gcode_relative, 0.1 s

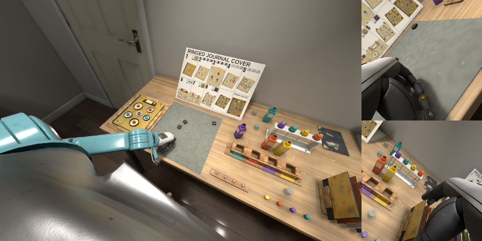R 400 -304 230, 0 0 -100, 100 0 0, 96, tips 15 -12 123, 21 106 124, 4 106 125. L 339 268 0, 0 0 -100, -99 13 0, 3, tips 18 -33 106, 18 -58 108, 7 -43 67. Base. Head 34 51. Camera 117 43 599, 52 35 -78, 56 -83 0

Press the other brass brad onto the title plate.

T2 G91 G1 X0.0 Y0.0 Z4.5 A0.0 B0.0 C0.0 S0.0
T2 M100 (middle) 0.0 -0.5 -1.4
